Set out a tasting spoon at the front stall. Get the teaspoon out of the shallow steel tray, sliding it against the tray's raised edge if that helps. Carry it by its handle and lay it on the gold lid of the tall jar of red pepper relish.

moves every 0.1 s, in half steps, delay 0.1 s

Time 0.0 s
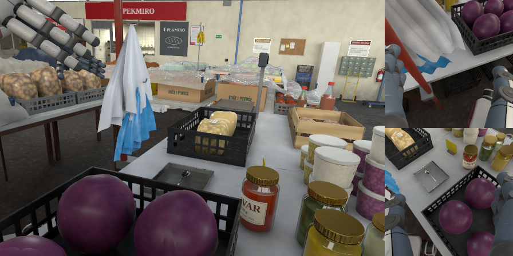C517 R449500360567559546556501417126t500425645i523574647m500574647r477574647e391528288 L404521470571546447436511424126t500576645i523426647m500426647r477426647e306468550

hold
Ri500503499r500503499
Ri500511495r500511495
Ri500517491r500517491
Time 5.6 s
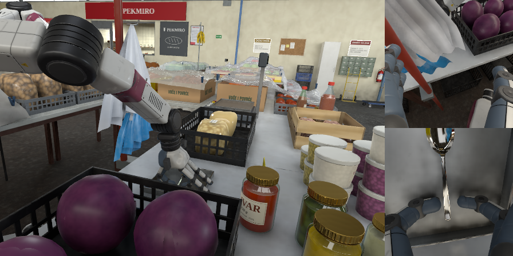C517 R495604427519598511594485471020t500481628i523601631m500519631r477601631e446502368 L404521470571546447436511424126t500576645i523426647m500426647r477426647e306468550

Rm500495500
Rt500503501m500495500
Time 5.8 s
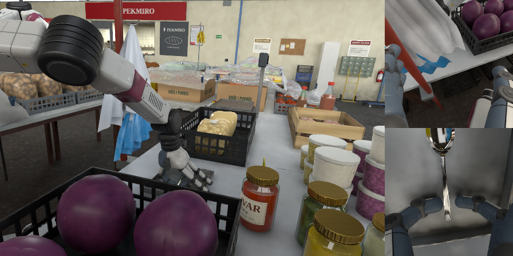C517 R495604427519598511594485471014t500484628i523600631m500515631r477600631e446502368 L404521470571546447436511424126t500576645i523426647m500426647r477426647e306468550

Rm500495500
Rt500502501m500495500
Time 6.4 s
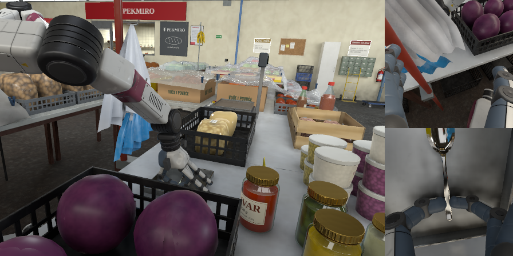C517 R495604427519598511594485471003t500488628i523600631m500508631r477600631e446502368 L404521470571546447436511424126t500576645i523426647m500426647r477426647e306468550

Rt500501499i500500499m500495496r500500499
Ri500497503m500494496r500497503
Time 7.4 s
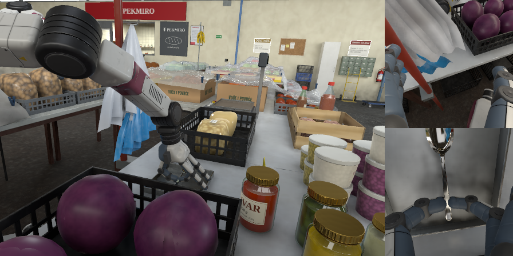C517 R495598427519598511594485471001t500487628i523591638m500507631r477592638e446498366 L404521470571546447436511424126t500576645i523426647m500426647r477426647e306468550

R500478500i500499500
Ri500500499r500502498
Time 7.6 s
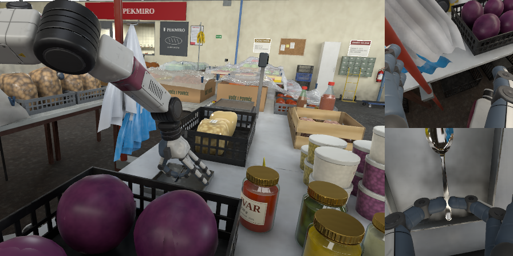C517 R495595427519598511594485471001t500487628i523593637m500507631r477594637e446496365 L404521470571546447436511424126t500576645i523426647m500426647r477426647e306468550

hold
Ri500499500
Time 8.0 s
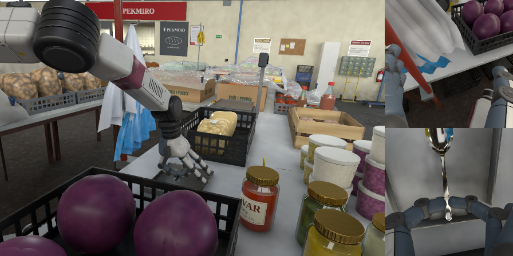C517 R495594427519598510594485471001t500487628i523592637m500507631r477591638e446496365 L404521470571546447436511424126t500576645i523426647m500426647r477426647e306468550

R502466498502508500500
R508442490502514498500
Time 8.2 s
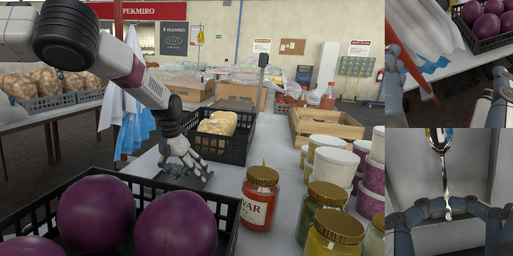C517 R495592427519598510594485469001t500487628i523591638m500507631r477591639e446495365 L404521470571546447436511424126t500576645i523426647m500426647r477426647e306468550

R517424481502518496500
R530416467502522496500
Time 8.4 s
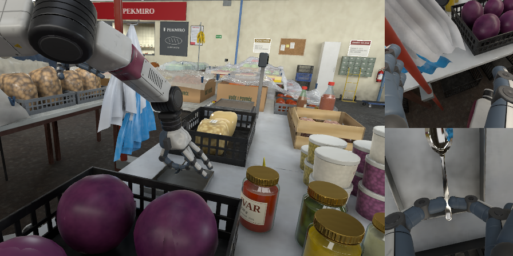C517 R496585426521597510592484463001t500487628i523591638m500507631r477591639e446492363 L404521470571546447436511424126t500576645i523426647m500426647r477426647e306468550

R540420458502522496500
R549432448502522496500
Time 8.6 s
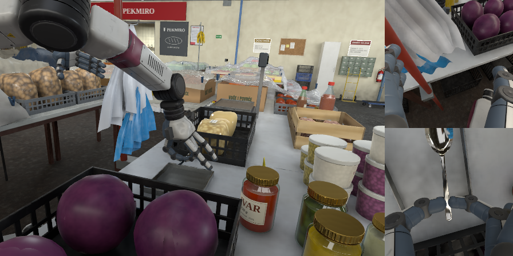C517 R500576422523597509588483456001t500487628i523591638m500507631r477591639e445486359 L404521470571546447436511424126t500576645i523426647m500426647r477426647e306468550

R555442443502522496500
R559454437504522496500
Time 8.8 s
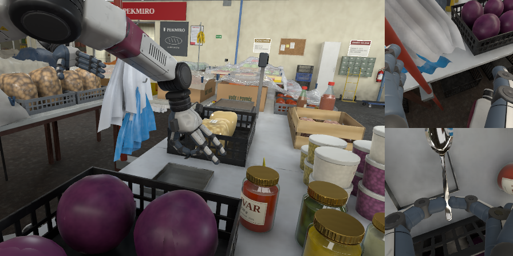C517 R504571418525597509585483451001t500487628i523591638m500507631r477591639e444483356 L404521470571546447436511424126t500576645i523426647m500426647r477426647e306468550

R563462433504522496500
R565472429502524496500
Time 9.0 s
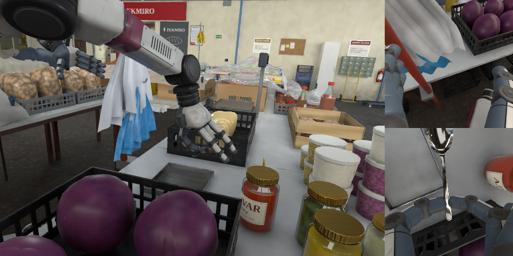C517 R512565410527596508579483442001t500487628i523591638m500507631r477591639e443482352 L404521470571546447436511424126t500576645i523426647m500426647r477426647e306468550

R567480429502524496500
R567488429502522494500
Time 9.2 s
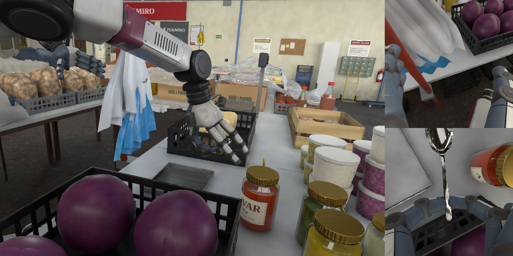C517 R519562402528596506574482435001t500487628i523591638m500507631r477591639e443483350 L404521470571546447436511424126t500576645i523426647m500426647r477426647e306468550

R568494427502522494500
R563502433502522496500
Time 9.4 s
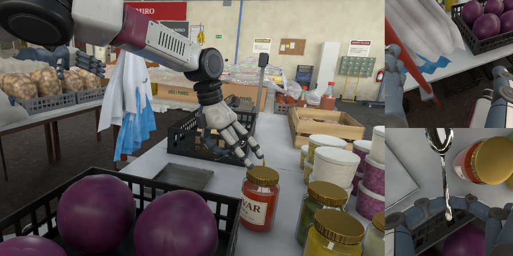C517 R526561395531595505568482429001t500487628i523591638m500507631r477591639e443485350 L404521470571546447436511424126t500576645i523426647m500426647r477426647e306468550

R555506443500518496500
R544508456500514496500t500503499i500499501m500496498
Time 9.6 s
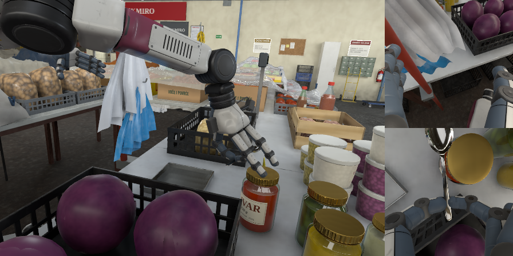C517 R531561389531595504563482425001t500487628i523591638m500507631r477591639e444488351 L404521470571546447436511424126t500576645i523426647m500426647r477426647e306468550

R532506465500510496500
R519504479500506498500t500502499m500497498
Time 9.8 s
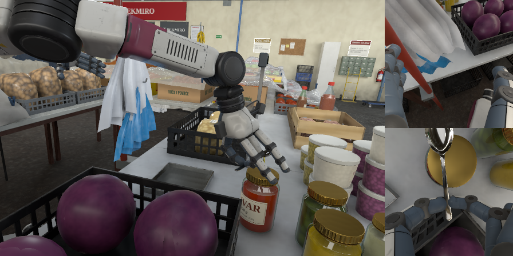C517 R537562383533594502558482421001t500488628i523590638m500507631r477591639e445491353 L404521470571546447436511424126t500576645i523426647m500426647r477426647e306468550

R508502492
R502500500500502498500
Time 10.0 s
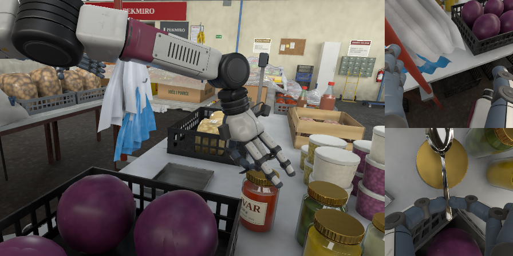C517 R539562381533594502557482420001t500488629i523590638m500507631r477591639e445493354 L404521470571546447436511424126t500576645i523426647m500426647r477426647e306468550

Ri500501500r500505496
hold
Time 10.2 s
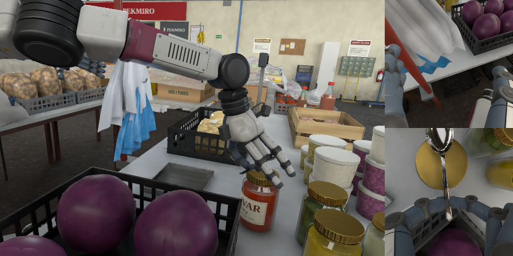C517 R539563381534594502557481420001t500488629i523590639m500507631r477591639e445493354 L404521470571546447436511424126t500576645i523426647m500426647r477426647e306468550

hold
R500508498496500498500
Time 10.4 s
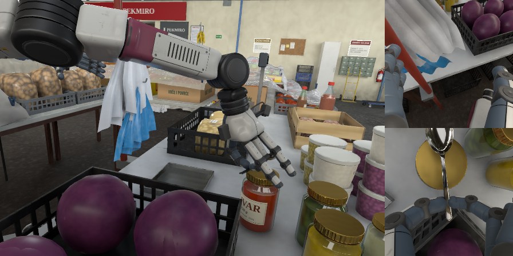C517 R539562381534594502556481420001t500488629i523591638m500507631r477591639e445493354 L404521470571546447436511424126t500576645i523426647m500426647r477426647e306468550

R498522496492502494500
R496528496490502492500
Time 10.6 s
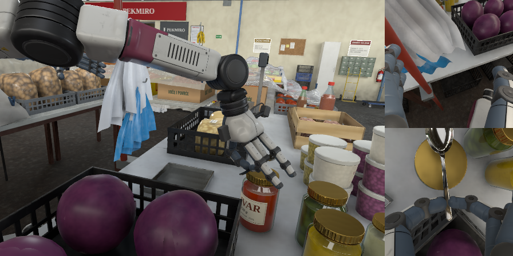C517 R539563381534594501556480420001t500488629i523591638m500507631r477591639e445493354 L404521470571546447436511424126t500576645i523426647m500426647r477426647e306468550

R498524498490502492500
R500516498
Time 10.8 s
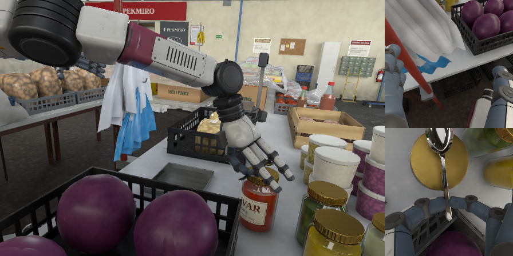C517 R538567380538592496555474420001t500488629i523591638m500507631r477591639e445493353 L404521470571546447436511424126t500576645i523426647m500426647r477426647e306468550

R500510500
hold
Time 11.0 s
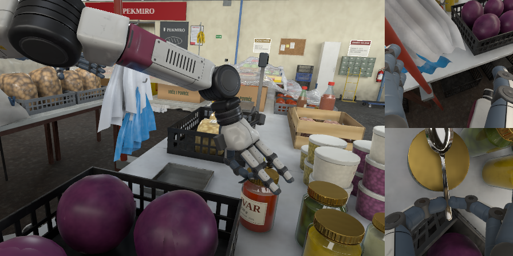C517 R538568380539592495554472420001t500488629i523591638m500507631r477591639e445493353 L404521470571546447436511424126t500576645i523426647m500426647r477426647e306468550

hold
hold
Rm500498499r500504497
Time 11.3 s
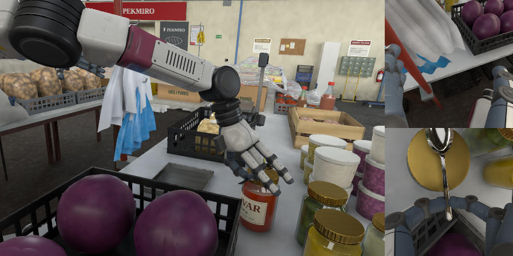C517 R538568380539592495554472420001t500488629i523591638m500507631r477591639e445493353 L404521470571546447436511424126t500576645i523426647m500426647r477426647e306468550

Rt500501500m500499500r500501499
Rt500499500m500501500r500501500
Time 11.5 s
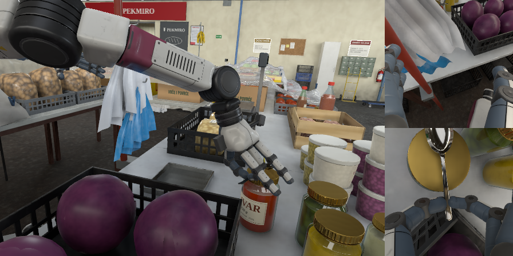C517 R538568380539592495554472420001t500488629i523591638m500507631r477591638e445493353 L404521470571546447436511424126t500576645i523426647m500426647r477426647e306468550

Rt500497500m500503500
Rt500496500m500504500r500501499
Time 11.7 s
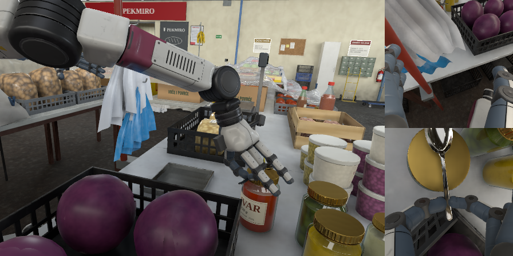C517 R538568380539592495554472420002t500488629i523591638m500507631r477590639e445493353 L404521470571546447436511424126t500576645i523426647m500426647r477426647e306468550

Rt500494500i500503498m500508500r500503498
Rt500497500i500507495r500507495
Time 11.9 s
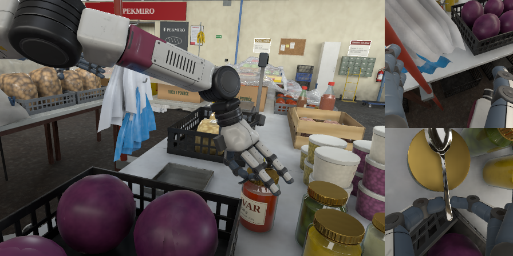C517 R538568380539592495554472420005t500486629i523591638m500509631r477591639e445493353 L404521470571546447436511424126t500576645i523426647m500426647r477426647e306468550

Ri500509493m500505499r500509493
Ri500508494
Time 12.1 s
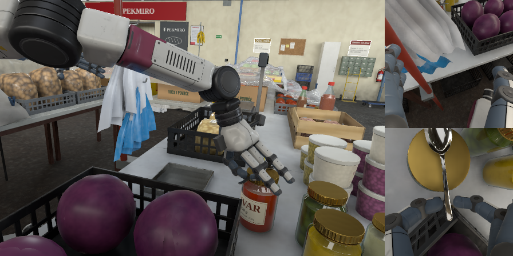C517 R538568380539592495554472420014t500483629i523595636m500514631r477595636e445493353 L404521470571546447436511424126t500576645i523426647m500426647r477426647e306468550

Ri500505495r500505496
Rt500496500i500503497m500504500r500504496
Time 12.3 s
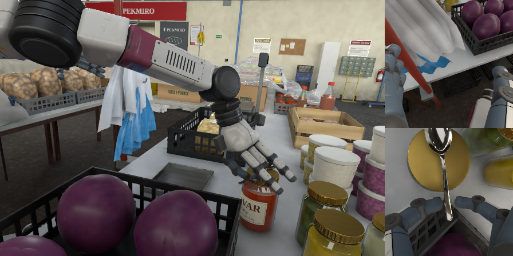C517 R538568380539592495554472420015t500483628i523599632m500515631r477598633e445493353 L404521470571546447436511424126t500576645i523426647m500426647r477426647e306468550

R498490498t500488502i500502498m500512500
R496478498500500498500t500485501i500502498m500515500
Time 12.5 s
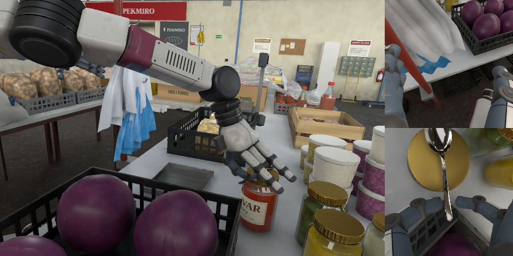C517 R538568380539592495554472420018t500481628i523599633m500517631r477601631e445493353 L404521470571546447436511424126t500576645i523426647m500426647r477426647e306468550

R492462498500500494500t500487501
R486448493502500490500
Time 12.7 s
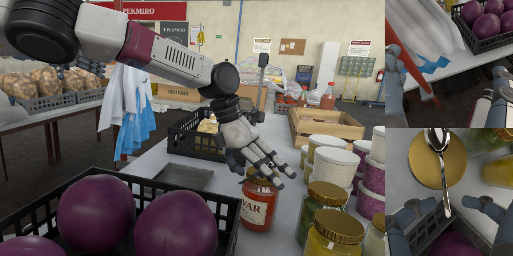C517 R538565380540591495554472420036t500473630i523599633m500527631r477602629e445491352 L404521470571546447436511424126t500576645i523426647m500426647r477426647e306468550

R465432484507500482500
R443428477509500478500i500503498e453420398
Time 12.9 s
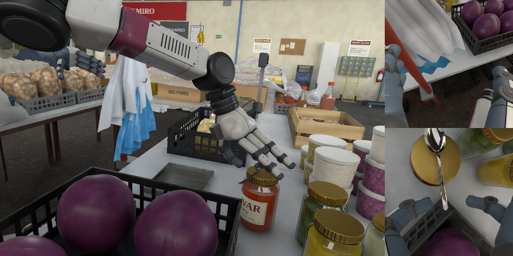C517 R537561380543590495553471420043t500469629i523598633m500530631r477602629e443487348 L404521470571546447436511424126t500576645i523426647m500426647r477426647e306468550

R431440475509500480500t500499500e447436399
R435458477507500484500i500504496
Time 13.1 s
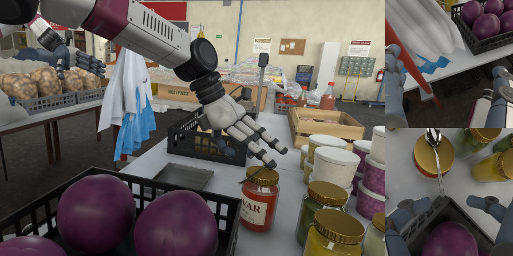C517 R530551377552585499550468419046t500467629i523599633m500531631r477602629e439478337 L404521470571546447436511424126t500576645i523426647m500426647r477426647e306468550

R449476482507500488500i500503497
R465486486504500492500
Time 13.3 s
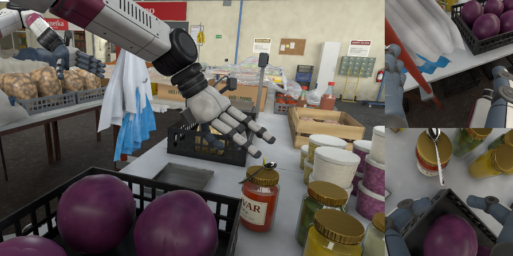C517 R524548375556583500548468418046t500467629i523600632m500531631r477602629e434474327 L404521470571546447436511424126t500576645i523426647m500426647r477426647e306468550

R480492491
Ri500501499
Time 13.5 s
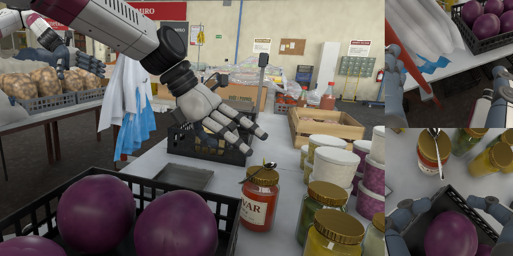C517 R520546373559581502547468418046t500467629i523602630m500531631r477602629e430473322 L404521470571546447436511424126t500576645i523426647m500426647r477426647e306468550

hold
hold
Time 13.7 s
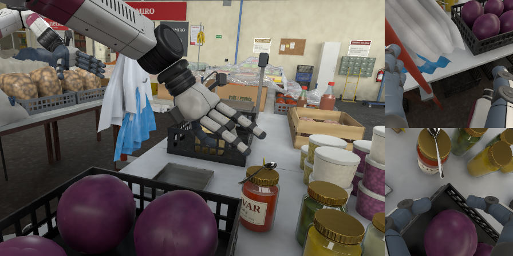C517 R519546373559581502547468418046t500467629i523602629m500531631r477602629e430473321 L404521470571546447436511424126t500576645i523426647m500426647r477426647e306468550

hold
hold
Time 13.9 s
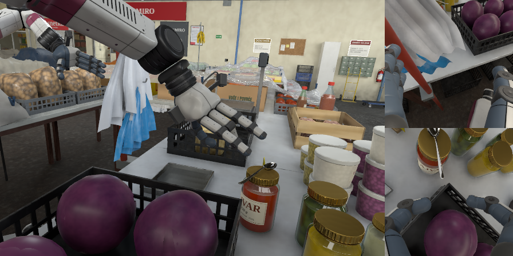C517 R520546373559581502547468418046t500467629i523602629m500531631r477602629e430473321 L404521470571546447436511424126t500576645i523426647m500426647r477426647e306468550

hold
hold
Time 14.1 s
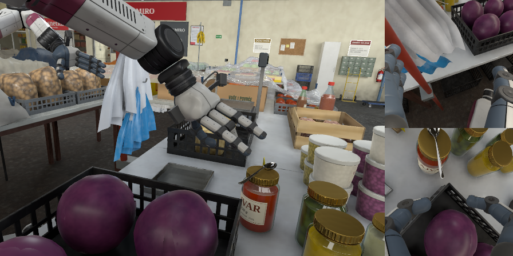C517 R520546373559581502547468418046t500467629i523603629m500531631r477602629e430473321 L404521470571546447436511424126t500576645i523426647m500426647r477426647e306468550

hold
hold
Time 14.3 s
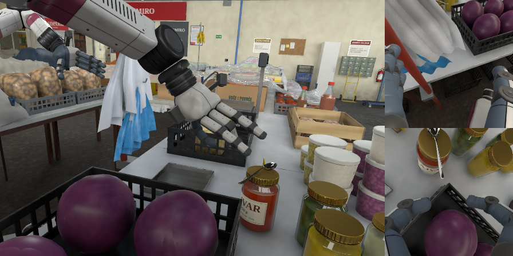C517 R520546373559581502547468418046t500467629i523603629m500531631r477602629e430473321 L404521470571546447436511424126t500576645i523426647m500426647r477426647e306468550

hold
hold
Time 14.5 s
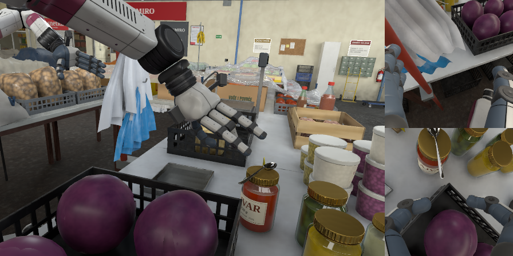C517 R520546373559581502547468418046t500467629i523603629m500531631r477602629e430473321 L404521470571546447436511424126t500576645i523426647m500426647r477426647e306468550

done
